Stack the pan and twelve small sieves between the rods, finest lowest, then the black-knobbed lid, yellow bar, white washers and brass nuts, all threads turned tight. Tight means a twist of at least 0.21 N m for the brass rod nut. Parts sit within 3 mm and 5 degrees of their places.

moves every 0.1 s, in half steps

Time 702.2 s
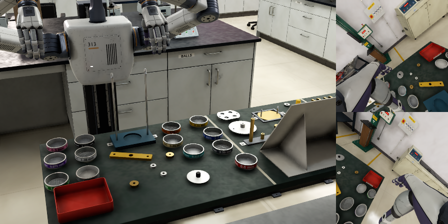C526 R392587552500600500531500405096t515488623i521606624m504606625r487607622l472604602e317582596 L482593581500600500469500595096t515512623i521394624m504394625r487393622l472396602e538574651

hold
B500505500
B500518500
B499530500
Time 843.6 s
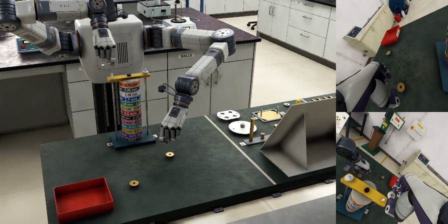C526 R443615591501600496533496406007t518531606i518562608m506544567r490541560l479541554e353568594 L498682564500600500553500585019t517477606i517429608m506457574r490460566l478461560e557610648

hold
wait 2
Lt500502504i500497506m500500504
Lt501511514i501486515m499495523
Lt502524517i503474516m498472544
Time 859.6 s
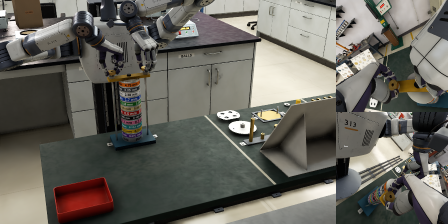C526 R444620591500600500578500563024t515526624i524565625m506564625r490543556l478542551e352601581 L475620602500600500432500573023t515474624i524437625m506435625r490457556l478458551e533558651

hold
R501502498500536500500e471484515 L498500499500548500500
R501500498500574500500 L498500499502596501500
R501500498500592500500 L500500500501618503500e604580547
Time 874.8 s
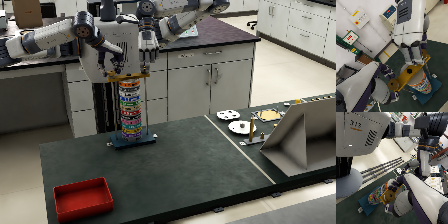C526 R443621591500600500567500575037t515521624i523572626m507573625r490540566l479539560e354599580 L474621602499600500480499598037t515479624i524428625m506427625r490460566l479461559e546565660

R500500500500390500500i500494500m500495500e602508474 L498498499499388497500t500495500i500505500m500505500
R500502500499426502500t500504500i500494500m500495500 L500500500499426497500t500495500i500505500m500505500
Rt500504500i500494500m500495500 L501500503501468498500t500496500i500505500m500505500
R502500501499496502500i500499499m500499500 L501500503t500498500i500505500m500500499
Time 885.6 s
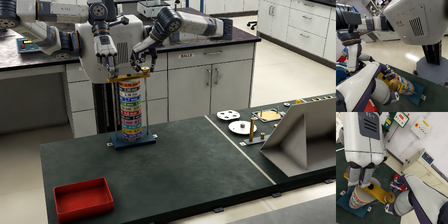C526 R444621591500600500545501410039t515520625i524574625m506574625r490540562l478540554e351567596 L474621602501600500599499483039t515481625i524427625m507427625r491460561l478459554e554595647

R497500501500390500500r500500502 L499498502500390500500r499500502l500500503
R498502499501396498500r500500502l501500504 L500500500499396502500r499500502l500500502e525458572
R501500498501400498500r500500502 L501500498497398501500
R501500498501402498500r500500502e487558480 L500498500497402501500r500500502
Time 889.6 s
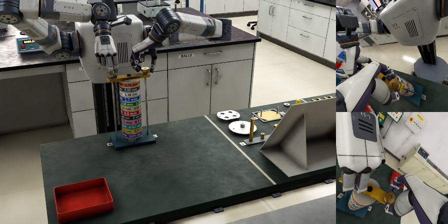C526 R444621591500600500535500406039t515519624i524573625m506573625r491541559l478540554e353563597 L474621602500600500596500473039t516481625i524427625m506427625r490460559l478459554e553595645

R497500501500388500500t500501500 L501498503498388499500t499499500l501500503
R498500499501392498500r499500502l500500503e428582487 L502500501500392500500i499500500r500499504l500500503e530462579
R499502497501396498500l500500502 L500502500499396502500l500500502
R501500498501398498500r500500502 L500500500499400502500e502444555
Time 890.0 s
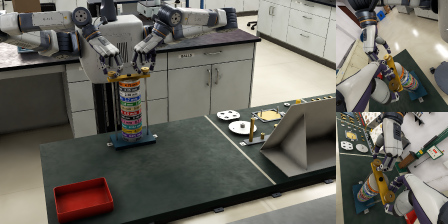C526 R443621591499600500591501458039t515520624i524574625m506573625r490540563l478540558e339580594 L474621602500600500587499550039t515480625i524426625m506426625r490459564l478460558e560587661

R500500500501402498500r500500502 L500498500500404500500r500500502
R500500500501404498500r500500502l500499501 L500498500498404499500l500500501
R499502497500402500500r500500502 L500500500498402499500r500501501
R501502498500398500500e554536462 L500500500500398500500e444418491
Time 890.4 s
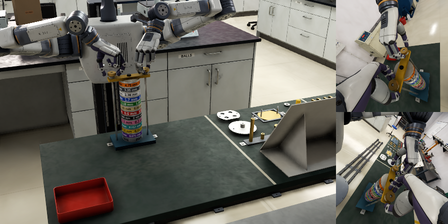C526 R443621591500600500596500528038t515520624i524574625m506573625r490540565l478539559e342592587 L474621602500600500534500594039t515480625i523426625m506426625r490459566l478460559e556574666

R501502498500392500500 L500500500500392500500l501501501
R500500500500386500500t500505500i499496500m500496500e588522461 L498500499501386498500t500494500i500505500m500505500e404406464
R500500500500384500500 L498500499501382498500
R500500500500394500500t500505500m500496500 L501498498499392497500t500494500i500505500m500505500
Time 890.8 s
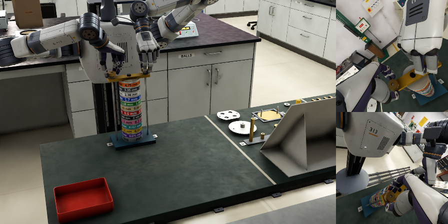C526 R443621591501600500546500589032t515524624i524571625m506570625r490540566l478539559e359597579 L474621602499600500456499590031t515476625i523430625m506430625r490460566l479461560e538556660

R502502501501436503500t500504500i500497500m500496500e562506486 L500500500499434497500t500495500i500505500m500505500
R502500501499476502500t500504500i500497500m500496500 Lt500495500i500505500m500501500
R502500501499496502500t500504500i500497500m500495500 Lt500499500i500505500m500499500
R500500500t500499500i500497501m500501500 Lt501493498i500503499m500504498l500500499
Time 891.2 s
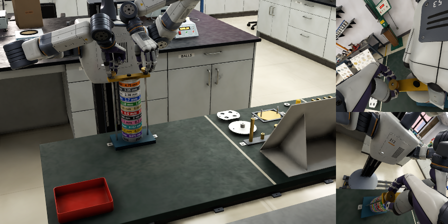C526 R443621591500600500519500598026t515526625i523567625m506567625r490540566l478539559e367598577 L474621602500600499432501573027t515474625i524433626m506431626r490460566l479461560e529552657

Ri500497501 Lt502483495i499508498m499510497r500500497l500500498
R500500500500512500500i500495500 L500500500502510501500t502480494i499509497m499511496l501500497
R500500500498554499500t500508499i500498499m500496499l501500500e450492511 L500500500502552501500i499510497m500510497r500500497e549524522
R500500500497594501500t501514497i499496498m500492498r500500497l501501498 L500500500500596500500r500500497l501499497
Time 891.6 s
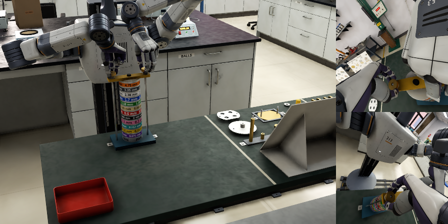C526 R443621591500600500534500594026t515526625i524565626m506568625r490540566l478539559e363598578 L474621602500600501443499582024t515472624i524434625m506434625r490460563l479461557e533554658

R500500500500614500500t501515497i499495498e399480533 L499500502499614502500t502481494r500500497e608576544
R501500498501616498500t503517495i498492497m499490496r500500497l501500497 L500500500499614502500r500500497l500500498
R499498497501610498500t505519494i498490497m499490496r500500497l501500498 L500500500500610500500t502480494i498510497r500500497l500500498
R497498501501604498500t507521493i498489497r500500497l500500498e437460543 L498500499500604500500
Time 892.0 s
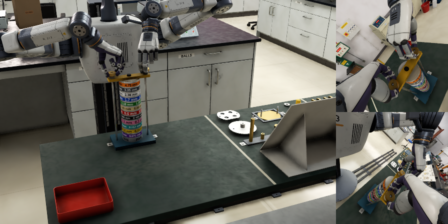C526 R444622591499600500592501540022t510529624i524565625m506565625r490540562l479539556e344593585 L475621602500600501521499598023t515473624i524434625m506434625r491460560l479461554e554571665

R499498502501600498500t510523492i498488496m500490496r500500497l500500498 L498500499500600500500t501479494r499499497l500499498
R499498502498600499500t512524492i498488496m500489496r500500497l500500498 L500500500499600502500t501478493i498510497l500499498
R500498500500600500500t515524492m499488496l500501498e493438532 L498500499499600502500t502475491i498512496m499510496e513558473
R498498499500602500500t517524492r500501497l500501498 L498500499500602500500t502474491m499511496r500499499l500499499
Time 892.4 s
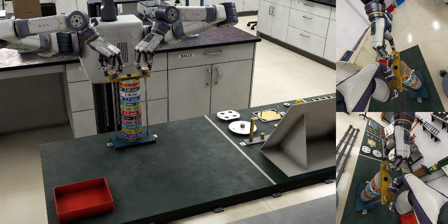C526 R444622591499600500596501471019t505530623i525565625m506564624r490540559l479540553e338582593 L475621602500600500580500560023t516473625i523435625m506435625r490459557l479459552e560585663

R498498504500600500500t520524492i496487496l500501498 L497500501500600500500t501473491i499513496r500498499
R502496510500580500500t512521493i497490497m500493497 L499498502499580502500l500499499
R504496511498558499500i497488497r499501499l500501499e539448512 L499498502499556502500t498473490m501508497e482516460
R503496508500544500500e535456510 L497500501500542500500t497472490r500499499
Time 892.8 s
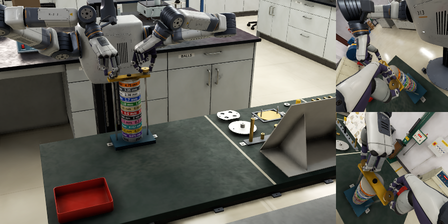C526 R443622590501600500564500423014t504534622i524565625m506560623r490541557l478541552e344571596 L475621602499600500600501506023t518473625i524435625m506436625r490458556l478458551e558593654

R505496509500538500500m500495498r500502499 L496498503501540498500
R507498508501538503500i498488496 L498498504501540498500
R505496507501538503500t515517495 L499500502498538499500
R506496510501556503500m500495498 L499500502498556499500
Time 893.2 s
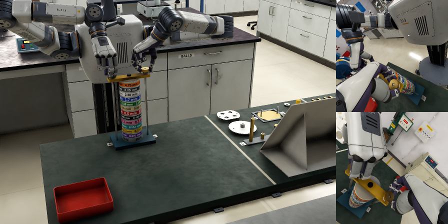C526 R443622590500600500540500408010t502536621i524564625m506559623r490543556l478542551e351564598 L475621602499600500598501479023t518473625i525435625m507436625r490457555l478458551e554595648

R507496508502586501500e593436523 L499498502499588497500t496473490e447508432
R507496508500582500500t509507499i499495499m500497499 L499500502501584498500t498486496i499506498m500504498
R509496509499542502500t501497501i500501500m500499500 Lt500501500i500501500m500501500
R512496508499506502500t501493501i500503500m500504500 L499500502501506498500t500503500i500498500m500498500
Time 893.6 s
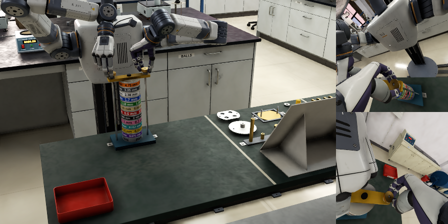C526 R442622590501600500494500400004t501543619i523564625m506559623r490543556l478542551e364555601 L474621602499600500577501437024t518474625i525434625m507436625r490457555l478458551e547597637

R510498507501490503500t501489502i500504500m500506500 L501500503501490498500t500504500i500496500m500496500
R508498506502464501500t506480504i500510500m500512501r500499502l500499501 L501500503501464498500t499507500i500492500m500491500r500501502l500501501e521490526
R507500504502424501500t511480504i500511500m500513501r500497503l500500503 L503502504499424497500t498506499i499494500r500502506l501503503
R501500503501396503500t515483503i500506500m500511501r500498506l500499503 L504500502499396497500t497503500r500501504l500501504e558480582
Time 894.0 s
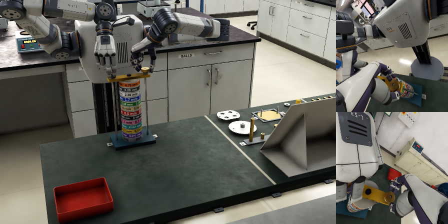C526 R444621591501600500522500402033t505524622i523574625m506571624r490541558l478541552e357560599 L474622602500600500592500461039t517481625i525427625m507428625r490458558l478460552e551595643

R496500500499388502500t511494502i500500501m500503501r500499504l501497504 L500500500500390500500t498499500r500503504l500501503
R496500500500392500500t505500501l501498505e417584484 L498498499499392502500r500501505l500500505e540466582
R498502499500396500500t501503501i500498500r500500502 L500500500499396502500
R501500498501400498500t500503500 L501498503498400499500r500499503l501500504
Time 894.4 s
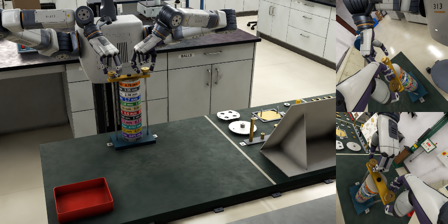C526 R443621592499600500584501446041t514518624i523574626m506574625r490540562l479539558e340577595 L474621602500600500593500537039t515480625i524426625m507426625r490460564l478461558e559589659

R501500498501404498500r500500502l500500502 L502500501498404499500r500500502e500444549
R499500497501404498500r500500502 L500500500498402499500r500500501
R498502499500402500500r500500502e522548469 L500500500500402500500
R500502500500400500500r500500502 L500500500500400500500
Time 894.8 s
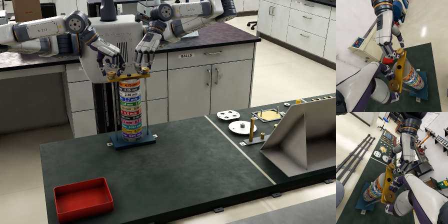C526 R443621591500600500599500513038t515520624i523573625m506574625r490540565l479539560e340589589 L474622602500600501547499588039t516480625i524426625m507426625r490460566l479461560e557576667

R501500498500396500500 L500498500500396500500e440416491
R501502498500392500500 L500500500498392499500
R500502500500386500500t500504500i500496500m500496500e593522461 L498498499498386499500t499494500i500505500m500505500e399408466
R500500500502384501500 L498500499501384498500
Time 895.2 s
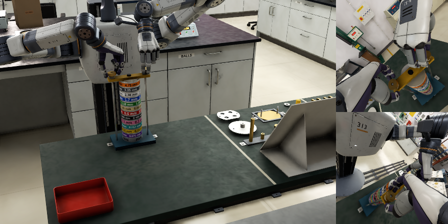C526 R443622591501600500561500579037t515521624i523573625m506573625r490540566l479539560e354596581 L474621602499600500471500596037t515479625i524427625m507427625r490460566l479461560e542558663

R500500500501402503500t500504500i500496500m500496500 L500500500501402498500t500495500i500505500m500505500
R502502501499444502500t500503500i500496500m500496500e554502489 L502500501499444497500t500495500i500505500m500505500
R502500501t500503500i500496500m500496500 L502498501501480498500t500495500i500505500m500505500
Rt500503500i500495500m500496500 Lt500500499i500505500m499500500
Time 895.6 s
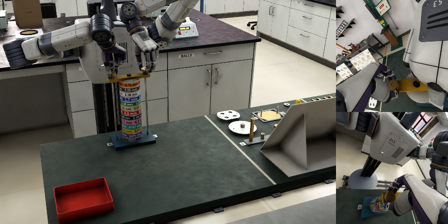C526 R444621591501600500519499598027t515525624i524568625m506568625r490540566l479539560e366597578 L475621602500600499432500573026t515474625i524434626m507433626r490460566l479461560e529551658

R500500500499500502500t500499500i500499500m501500500 L499500502t500496499i500501500m499502499
R498500499500508500500t501508498i500496499m500497499r500500499l500500499 L499500502500510500500t501486496i499506498m499508497r500500498l500500498e504498506
R498500499500530500500t502518495i499492497m500492497r500500497l501500497 L499500502500530500500t502480494i498509497m500511496r500500497e524508514
R498500499500548500500t503525492i498488496m499488495 L499500502500546500500l501500497
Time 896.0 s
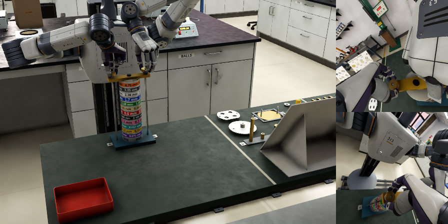C526 R443622591500600500528500596024t514527624i524567625m506567625r490540565l479539559e364597578 L474621602500600500439500579023t516472624i524435625m506433625r490460564l479460558e531551659

R500498500500554500500i498488496r500500497l501501497 L500500500500554500500t500482494r500500497
R500498500500556500500i498487497m499488496r500500497l501500497 L498500499500556500500t498480494i499511497m500510496r500500497l501500498
R500498500500556500500e451484518 L498500499500556500500t498478493i499512497m500511496r500500497l500500498
R500498500500556500500t506523492i498487496m500489496r499500497l500500498 L498500499500556500500t499475492i498513496m500512495r500500497l500500498
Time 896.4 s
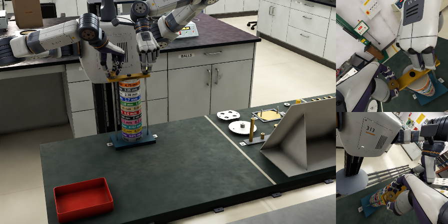C526 R443622591500600500563500577022t513528624i524566625m505565625r491540561l480539555e354596581 L474621602501600500474500597022t517472624i524435625m506434625r490460561l479460555e542559662

R500498500500556500500r499500497l500500498 L500500500499556502500i498512496l500500498e549542522
R500498500501550498500 L500500500499550502500r500499497l500499498
R500498500499536497500r500501498l500501498 L500500500500536500500
R500498500498524499500 L498500499500526500500
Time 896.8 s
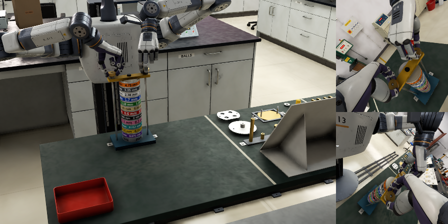C526 R444622591500600500586500551022t513528624i524565625m506565625r490540558l479540553e346594585 L474621602500600500508500600022t517472624i524436625m506434625r491459558l479460553e551567666

R500498500500518500500 L498500499500520500500t498475491r499499499l500499498
R500498500500518500500r500501499l500501499 L500498500500518500500
R500498500500518500500 L498498499500518500500
R500498500500524500500 L498500499499524502500r500498499
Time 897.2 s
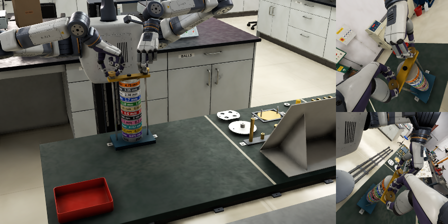C526 R444622591500600500592500540022t513528624i524565625m506565625r490541557l478541551e344592586 L474621602501600500522500597022t516472624i524436625m506434625r490459557l478459551e553570666

R500498500500538500500t507524492r500501499l500501499e478480518 L500500500501538503500
R500498500500550500500 L500498500502550501500
R500498500500554500500 L498500499500554500500
R500498500500556500500 L498500499500556500500e516534494
